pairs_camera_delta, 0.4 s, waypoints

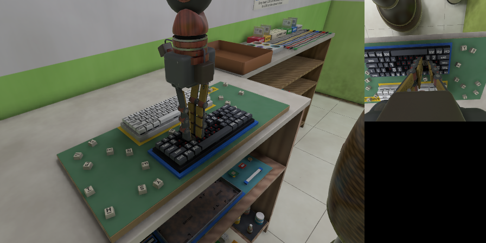R 21 18 504, 3 84 54, -74 38 -55, 17. Camera 364, -3 -84 -54

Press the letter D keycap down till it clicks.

position x=-1 y=+1 z=+1 grip=-17
